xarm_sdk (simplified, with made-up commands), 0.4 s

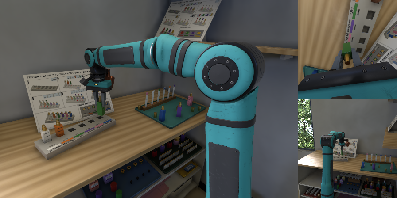R 651 303 157, 1 -1 -100, 56 83 0, 26. Camera -93 339 488, 86 -34 -38, -35 -94 5
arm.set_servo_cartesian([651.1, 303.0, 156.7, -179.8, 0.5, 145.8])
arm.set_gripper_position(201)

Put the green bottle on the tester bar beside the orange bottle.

arm.set_servo_cartesian([647.9, 432.5, 149.6, -179.7, 0.4, 125.5])
arm.set_gripper_position(0)
